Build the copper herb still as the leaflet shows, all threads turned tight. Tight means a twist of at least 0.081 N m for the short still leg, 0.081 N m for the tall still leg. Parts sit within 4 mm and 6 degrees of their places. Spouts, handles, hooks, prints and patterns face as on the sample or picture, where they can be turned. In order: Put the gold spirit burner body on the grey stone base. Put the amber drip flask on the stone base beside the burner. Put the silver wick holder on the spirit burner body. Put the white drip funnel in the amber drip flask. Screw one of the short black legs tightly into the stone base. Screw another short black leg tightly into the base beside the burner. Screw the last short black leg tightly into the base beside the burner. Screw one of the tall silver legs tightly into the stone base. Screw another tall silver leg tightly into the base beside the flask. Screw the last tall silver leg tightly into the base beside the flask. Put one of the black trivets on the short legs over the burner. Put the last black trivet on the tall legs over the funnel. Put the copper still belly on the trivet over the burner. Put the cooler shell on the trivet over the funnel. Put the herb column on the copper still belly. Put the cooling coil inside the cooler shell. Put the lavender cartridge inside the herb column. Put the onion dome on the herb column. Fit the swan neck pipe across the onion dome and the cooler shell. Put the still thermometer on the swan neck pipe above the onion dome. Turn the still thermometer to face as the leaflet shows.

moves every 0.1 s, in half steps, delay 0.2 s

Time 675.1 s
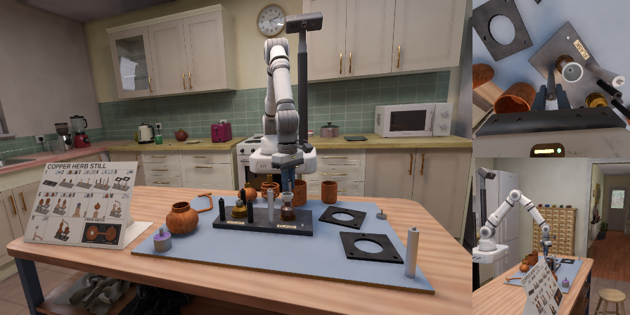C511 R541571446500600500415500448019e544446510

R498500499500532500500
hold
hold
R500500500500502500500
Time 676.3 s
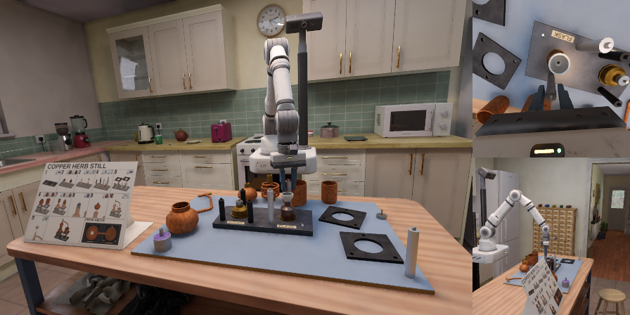C511 R541572446500600500400500491030e544446510

hold
R500496500
R500484500
R500470500
R500456500
R500448500
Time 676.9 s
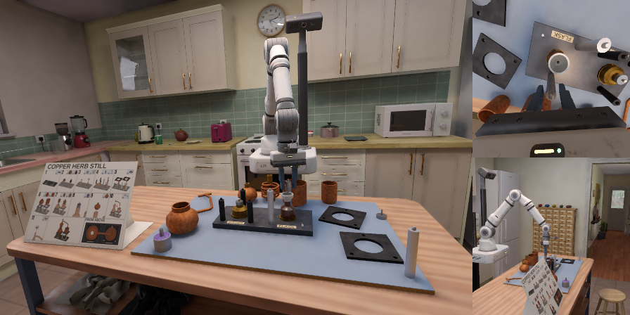C511 R541570446500600500400500492030e544445511

R500454500
R500466500
R500482500
hold
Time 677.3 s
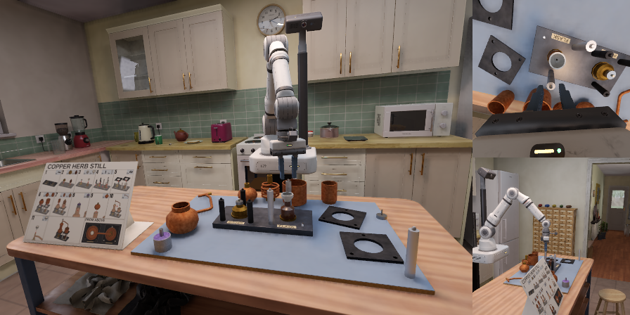C511 R541560446500600500400500492030e544441516

hold
hold
R510500485497482500505
R521500466494460501500
R537498440492434501500
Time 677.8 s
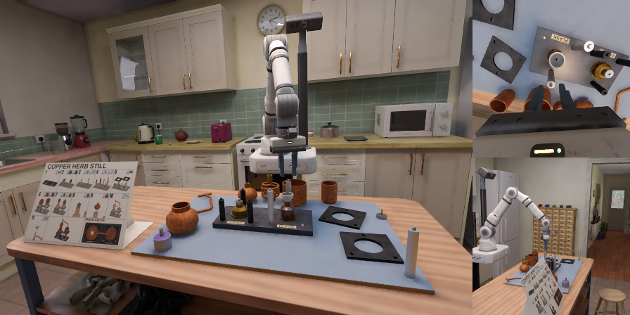C511 R541559446500600500400500492030e545441517

R548496421488414504500
R556496410487400505500
R561496406484392508500
R561496403485390511500
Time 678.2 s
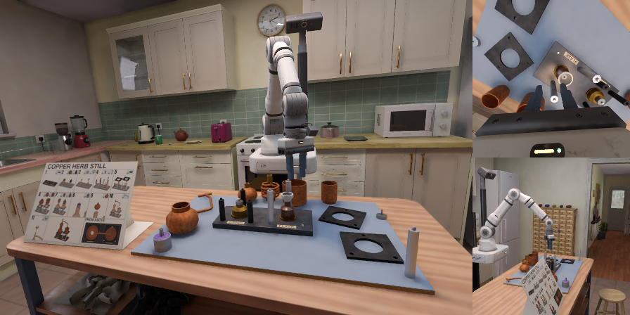C511 R547558435500600495413497451035e547444512

R561496403482390515500
R561496403483390517500
R561494403483390520500
R561494403483392525500
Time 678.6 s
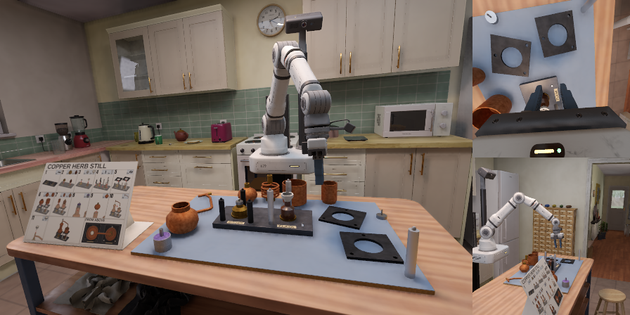C511 R560558416500599484472485405035e553451504

R561494403482392526500
R561494403482394529500
R559494402483394532500
R559496402482396536500
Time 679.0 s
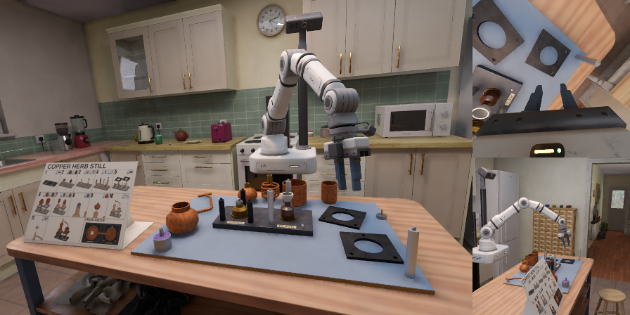C511 R572557396501596473548476416035e559462495

R559498407482398536500
R551508421484414533500
R538522439486434527500
R523532465491462516500
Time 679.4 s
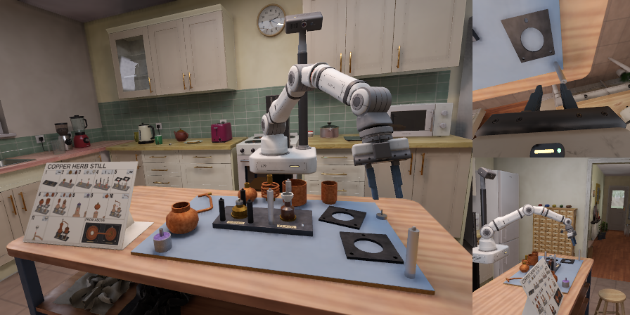C511 R585556376502593463596488474035e565478485

R509534484495482507500
R501520496
R498508499
hold
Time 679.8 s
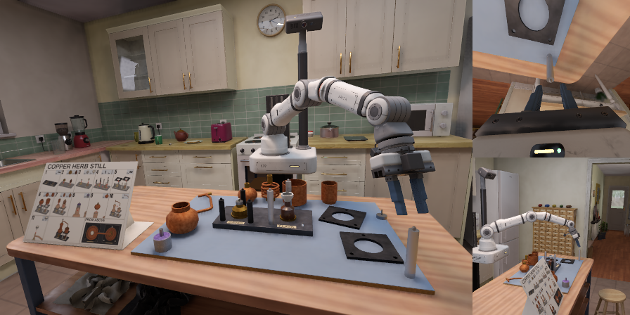C511 R590562367503591458600500507035e568491481

R499500502
hold
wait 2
R500514497
R500530493
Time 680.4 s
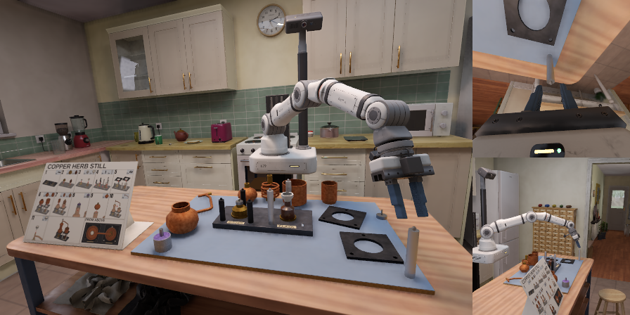C511 R590563367503591458600500507035e568491480

R500544490
R501546488
R500542493
R500534493
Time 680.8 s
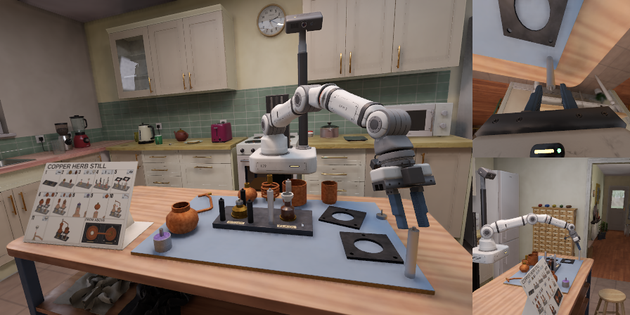C511 R590569365503591458600500507035e568495479

R499522494
R500514497
hold
hold
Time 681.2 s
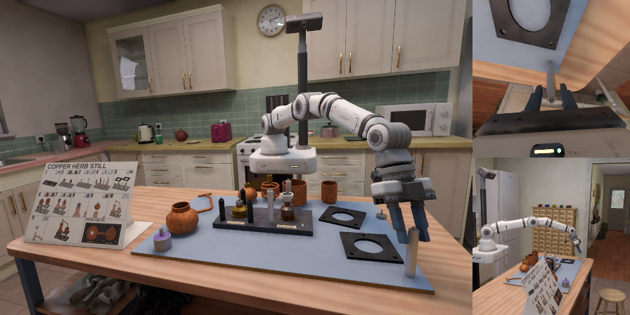C511 R590576364503591458600500507035e568502477

R500500500
hold
R500500500500500500477
hold
hold
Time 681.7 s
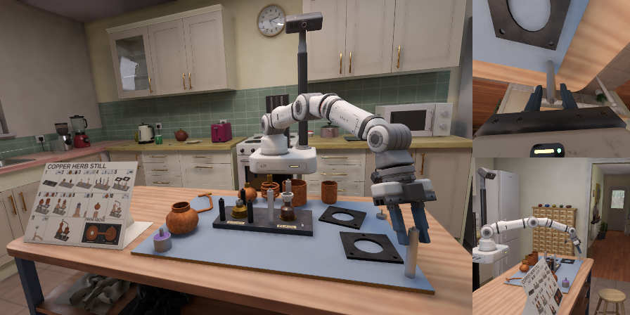C511 R590576364503591458600500507035e568503477

hold
hold
hold
hold
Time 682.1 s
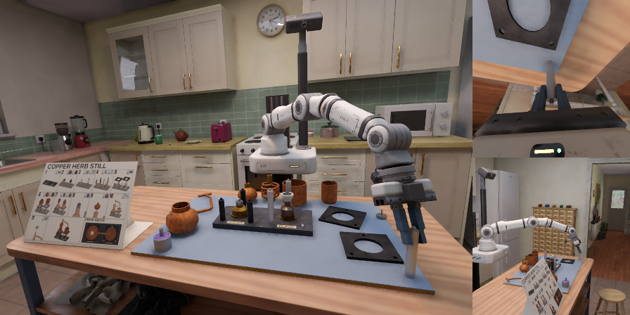C511 R590576364503591458600500507019e568503477

R500500500500500500490
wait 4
R499480502
R497462505502496501500
R486444520505480506500
R472446539510460510500
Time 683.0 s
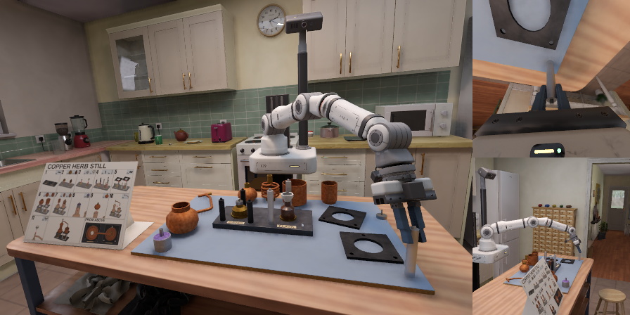C511 R590574364503591458600500508018e568502477

R452458561518436513500
R437474583521416515500
R428484591521404512500
R429484594520402507500
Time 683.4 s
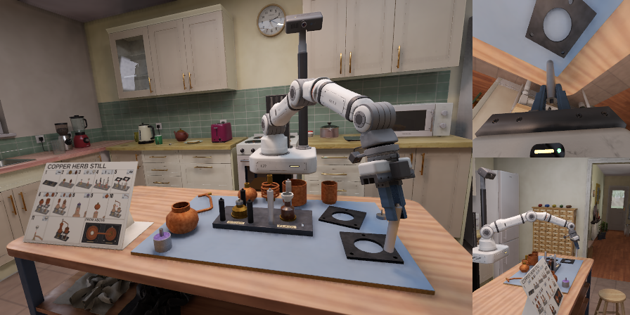C511 R583565373508595468591506541018e564489480

R430484592517400500500
R430484592515400496500
R429484594510400490500
R429484594508400486500
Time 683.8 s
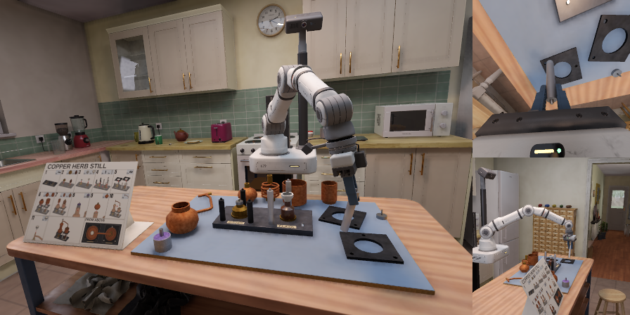C511 R569562392520598490543500590018e553476485

R427484593505400479500
R431488588503404475500
R445506571502424477500
R461526551501448481500
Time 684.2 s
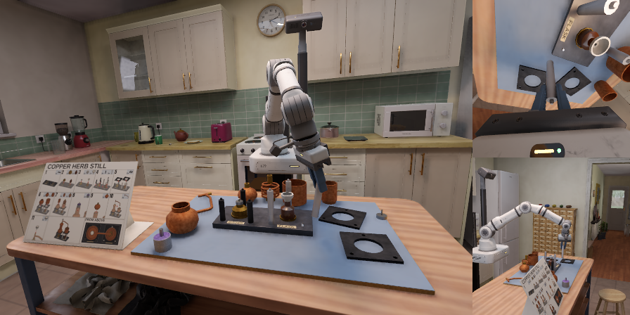C511 R554559411530595513475495597018e543469489

R480538528502472490500
R490536510501488496500
R498524503
R499514502
